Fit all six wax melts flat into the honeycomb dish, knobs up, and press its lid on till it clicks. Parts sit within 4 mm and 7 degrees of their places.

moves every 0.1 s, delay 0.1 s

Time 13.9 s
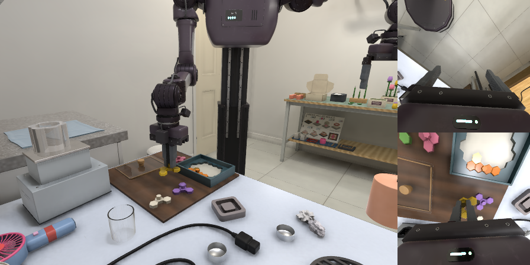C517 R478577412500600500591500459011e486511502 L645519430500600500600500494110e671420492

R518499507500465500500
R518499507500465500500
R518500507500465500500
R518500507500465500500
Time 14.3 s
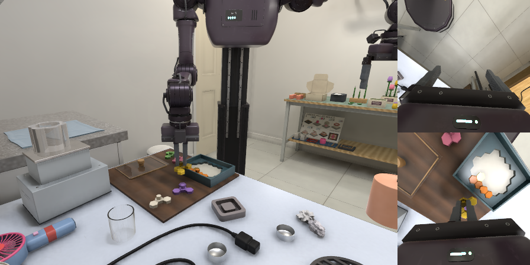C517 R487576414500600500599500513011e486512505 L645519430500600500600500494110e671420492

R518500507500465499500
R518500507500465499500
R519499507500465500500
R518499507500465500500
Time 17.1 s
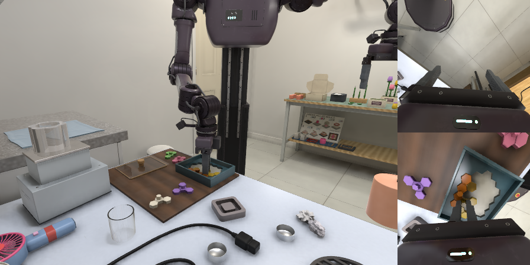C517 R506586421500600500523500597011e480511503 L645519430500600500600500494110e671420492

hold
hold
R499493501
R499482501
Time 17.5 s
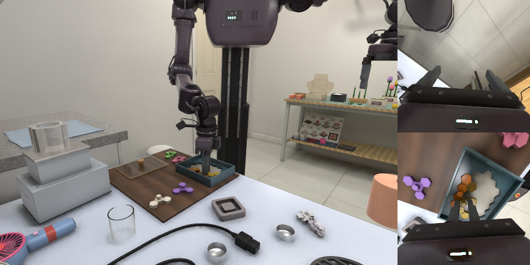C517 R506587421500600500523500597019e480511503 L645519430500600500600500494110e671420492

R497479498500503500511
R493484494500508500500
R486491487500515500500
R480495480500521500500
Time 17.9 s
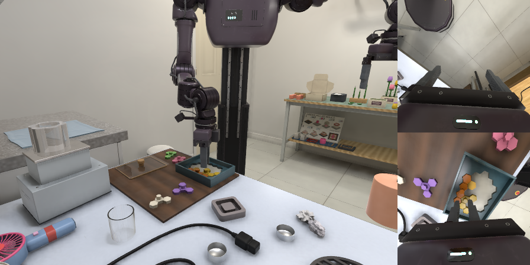C517 R504579419500600500529500596019e483512504 L645519430500600500600500494110e671420492

R476498475500526500500
R473499473500530500500
R472499472499531500500
R472499472499531500500
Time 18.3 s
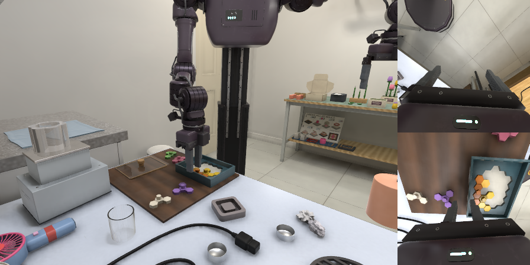C517 R494578409500600500563500578030e484510496 L645520430500600500600500494110e671420492

R472499473500530500500
R472498473500530500500
R472500473499530500500
R474502475499528501500
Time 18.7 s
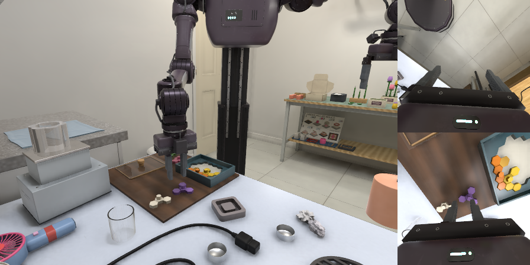C517 R482578396501600500592499540030e483507484 L645520430500600500600500494110e671420492

R478504479500523501500
R484507485500517500500
R490507492499511500500
R495503498
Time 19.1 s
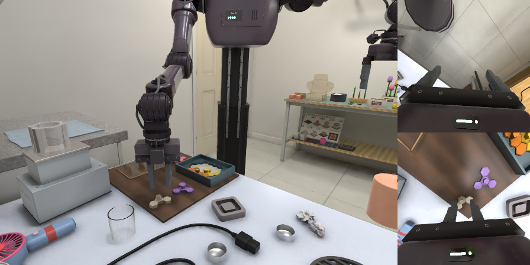C517 R473581386500600501600499505030e481501473 L645520430500600500600500494110e671420493

hold
hold
hold
hold
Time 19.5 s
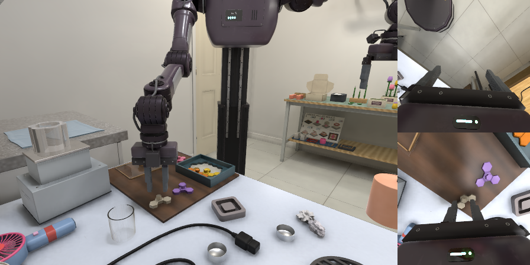C517 R472582385500600500600500502030e481500472 L645520430500600500600500494110e671420493

R500508500
R500515499500499500500
R500513500
R500508501500500500470
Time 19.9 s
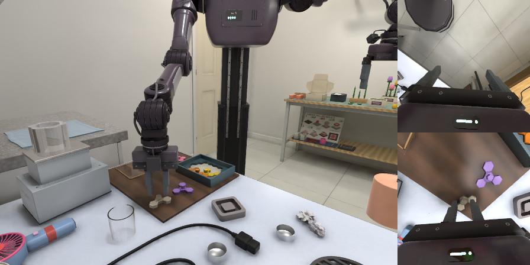C517 R472585385500600500600500502030e481499470 L645520430500600500600500494110e671420493

R500504502
hold
hold
hold
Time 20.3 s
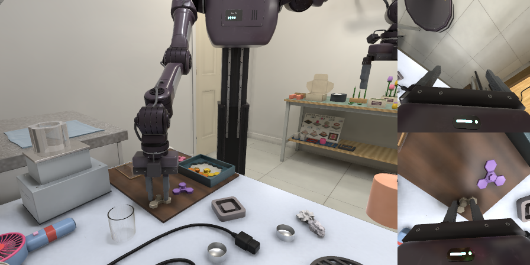C517 R472588384500600500600500502028e480498468 L645520430500600500600500494110e671420493

hold
R499497501
R499484501
R500472503
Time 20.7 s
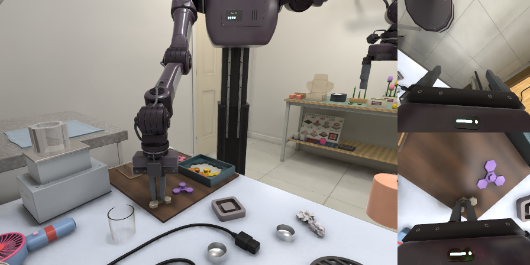C517 R473587384500600500600500502011e481498468 L645520430500600500600500494110e671420493

R504475511500498500500
R508484521500497500500
R513491533500496500500
R517496543500494500500
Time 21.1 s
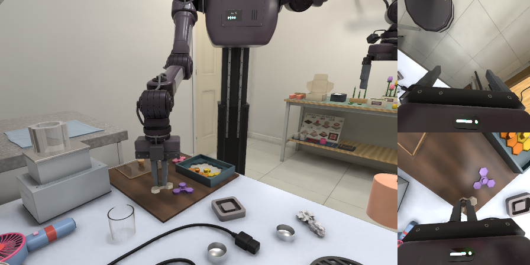C517 R474578388500600499600500505011e482504478 L645520430500600500600500494110e671420493

R521500550501493499500
R523501553501492499500
R523501554500492500500
R522501554500493500500
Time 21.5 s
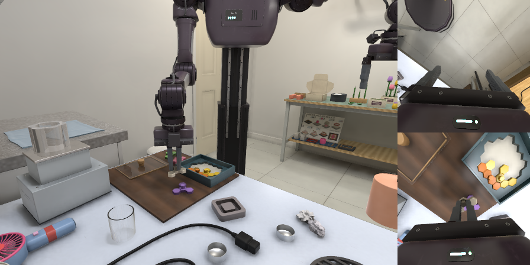C517 R483576409500600499599500515011e486511499 L645519430500600500600500494110e671420492

R521501551501493500500
R519503545501493500500
R515505535501495499500
R510506525500497499500
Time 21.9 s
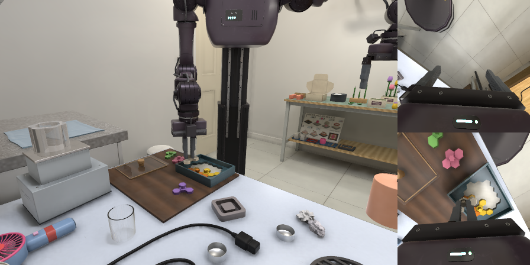C517 R492577431499600499597501526011e485511521 L645519431500600500600500494110e671420492

R505504513500498500500
hold
R499500501
hold
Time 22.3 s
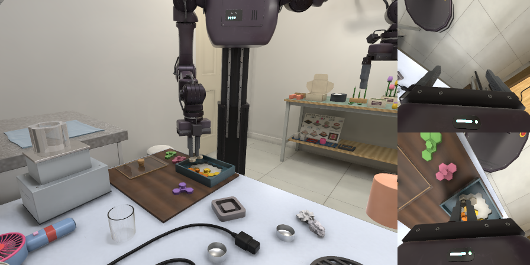C517 R495579437500600500596500529011e484511526 L645519430500600500600500494110e671420492

hold
hold
R499507500
R498514500
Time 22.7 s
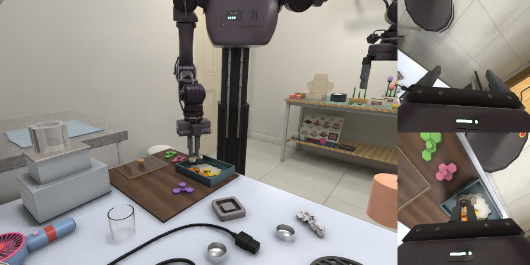C517 R495579437500600500596500529011e484511527 L645519430500600500600500494110e671420492

R498513500
R499509501
R500507501
R500506501
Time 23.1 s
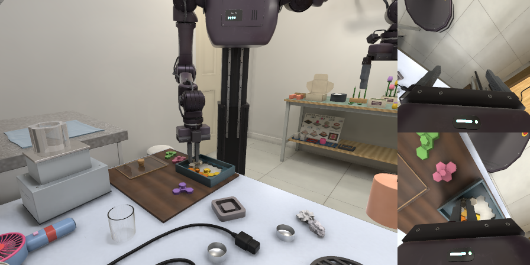C517 R495585437500600500596500529011e484511525 L645519430500600500600500494110e671420492

R499504501
R499503501
hold
hold
R499501501500500500510
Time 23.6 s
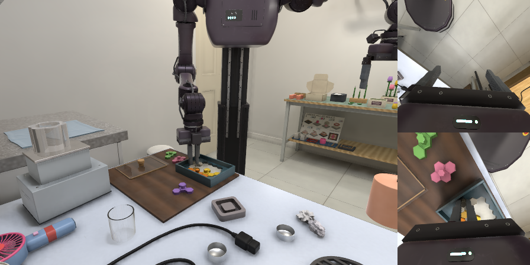C517 R495586437500600500596500529011e483511525 L645519431500600500600500494110e671420492

R499501501500500500508
hold
hold
R499494500
R499483501
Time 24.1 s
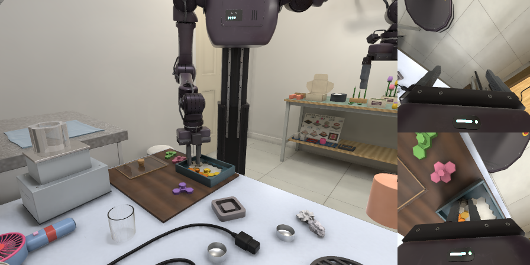C517 R495587437500600500596500529021e483511525 L645520430500600500600500494110e671420492

R496478505500500500511
R490484511500501500500
R481492520500503500500
R471498531500505500500
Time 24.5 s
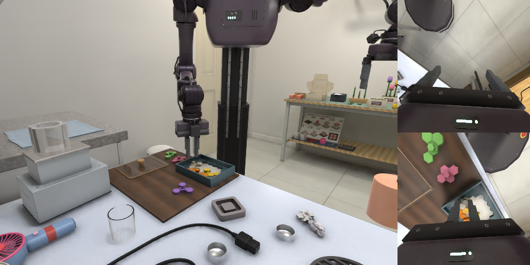C517 R493579439500600500596500528019e484510528 L645520430500600500600500494110e671420492

R469504532500504500500
R477509524500503500500
R487508514500502500500
R494504505
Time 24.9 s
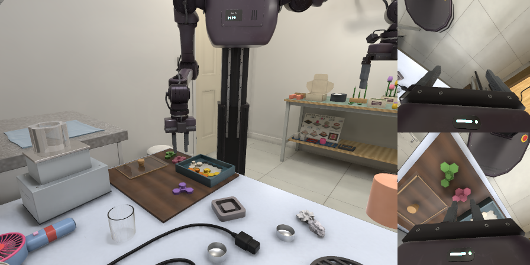C517 R482581451500600500597500522030e487507539 L645519431500600500600500494110e671420492

R498501501
hold
hold
hold
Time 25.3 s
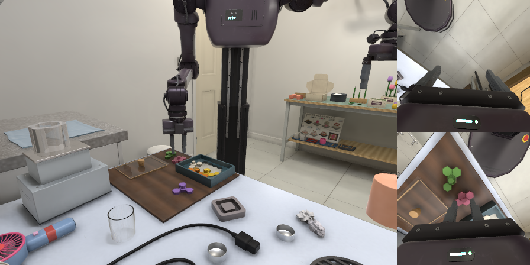C517 R480582452500600500598500522030e488507540 L645520430500600500600500494110e671420492

R499507501
R500515500
R500514500
R499509501
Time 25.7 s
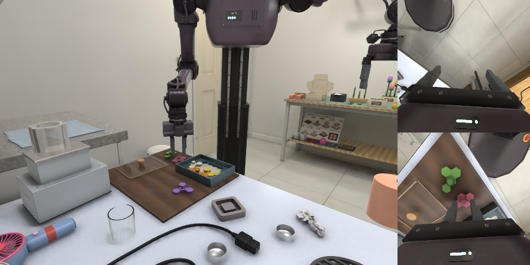C517 R481585452500600500598500522030e487507539 L645519431500600500600500494110e671420492

R499504501
hold
hold
R500500501500500499470
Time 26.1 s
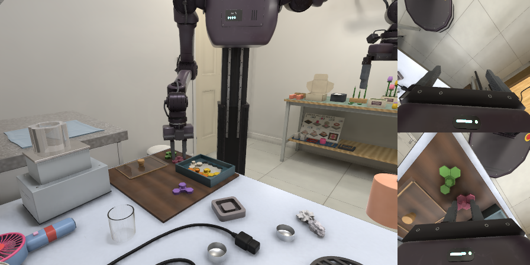C517 R480588452500600500598500522030e486507539 L645519430500600500600500494110e671420492

hold
hold
hold
hold
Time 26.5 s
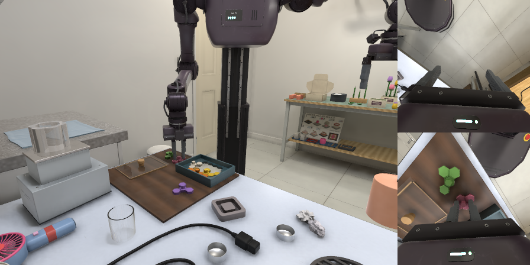C517 R481588452501600500598499522015e487507539 L645519430500600500600500494110e671420492

hold
R499492501
R499477501
R503473498
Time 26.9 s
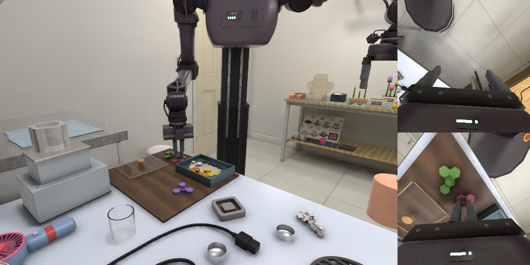C517 R480586452501600500598499522011e487507539 L645519430500600500600500494110e671420492

R511480492500499500500
R520488484500498500500
R528494477500498500500
R535497471500498500500
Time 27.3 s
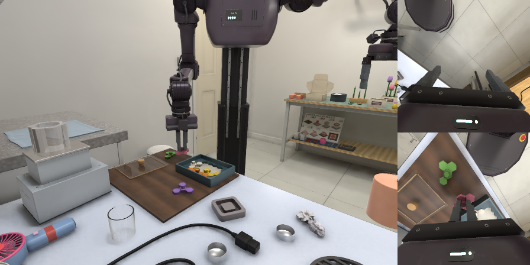C517 R486577448500600500597500523011e487508537 L645519431500600500600500494110e671420492

R540498468500498500500
R541500468500497500500
R539501471
R532502476499498499500
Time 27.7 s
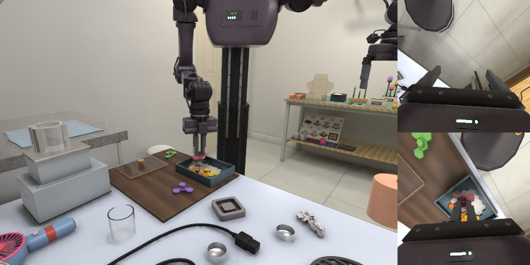C517 R503577434500600500596500527011e484511522 L645519430500600500600500494110e671420492

R523504482
R513504489
R505502496
hold
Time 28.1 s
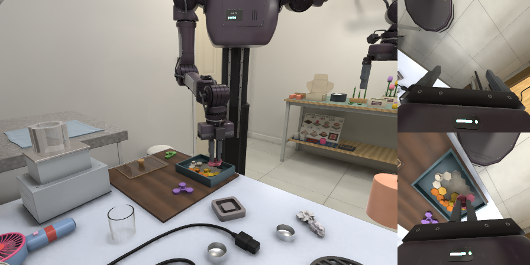C517 R514579426500600500596500528011e486512512 L645520430500600500600500494110e671420492

hold
hold
hold
R500507501500499500500
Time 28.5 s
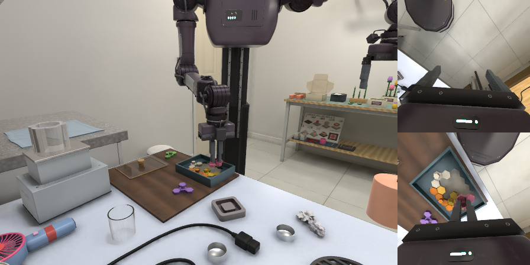C517 R514579426500600500596500528011e487512512 L645519430500600500600500494110e671420492

R500514502
R499513501
R499509501
R499507501
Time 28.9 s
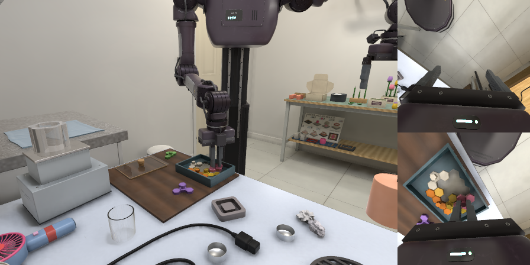C517 R514584426500600500596500529011e486512511 L645520430500600500600500494110e671420492

R499505501
R499503500
R500503501
R500502501
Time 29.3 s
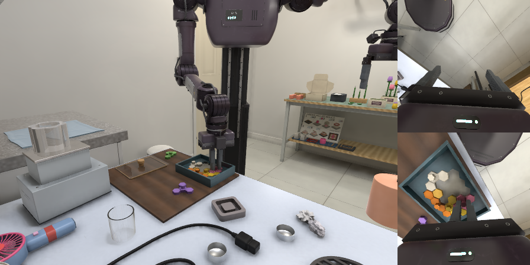C517 R514586426500600500596500529011e486512510 L645519430500600500600500494110e671420492

hold
hold
R500501501500500500510
R500501501500500500508
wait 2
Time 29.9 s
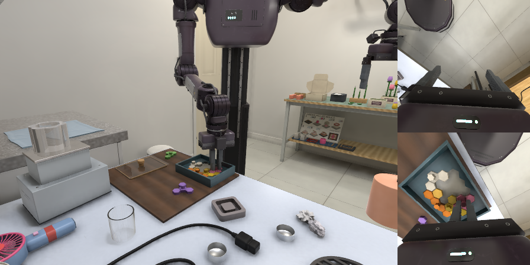C517 R514586426500600500596500529011e486512510 L645519430500600500600500494110e671420492

hold
R499500501
R498498501
R498488501
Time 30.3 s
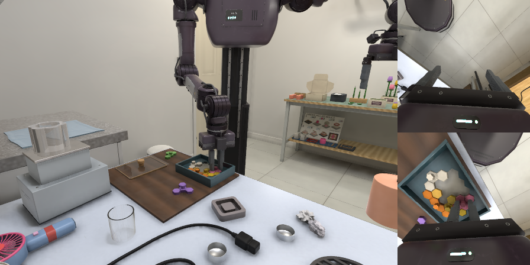C517 R514586426500600500596500529019e486512510 L645520430500600500600500494110e671420492

R498478500500501500511
R492480494500505500500
R484488486500512500500
R472494472500521500500
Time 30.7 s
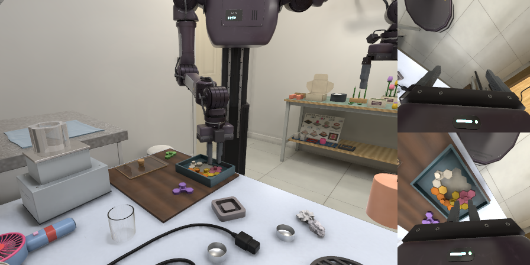C517 R512579424500600500597500524023e487512511 L645519431500600500600500494110e671420492

R461497462500529500500
R456500458500532500500
R458503460500531500500
R468506470499524500500
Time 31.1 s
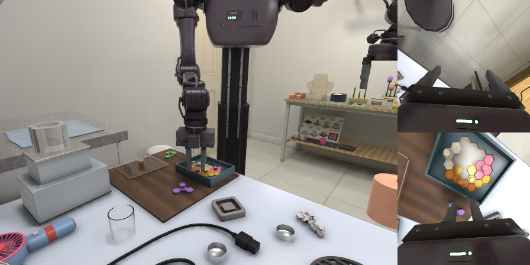C517 R495579407500600501598500480030e489511498 L645520430500600500600500494110e671420492

R479508481499515500500
R490505492499508500500
hold
hold
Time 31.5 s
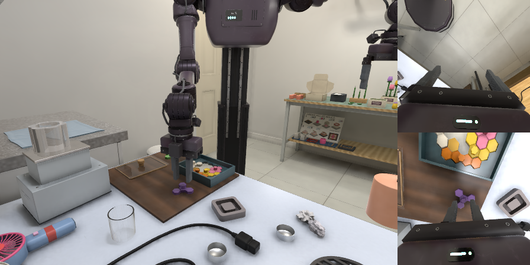C517 R488581399501600500592499460030e489508488 L645520430500600500600500494110e671420493

R499500501
R498501500
R498508500
R498515500
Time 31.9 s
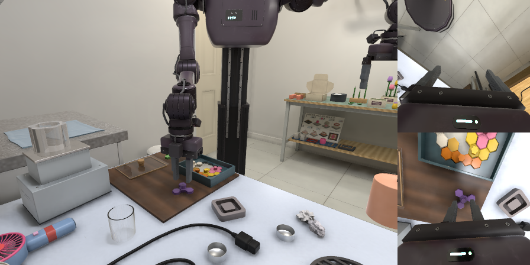C517 R488582399500600500592499461030e489508488 L645520430500600500600500494110e671420492

R499514501
R500508500500500500470
R500504501
hold
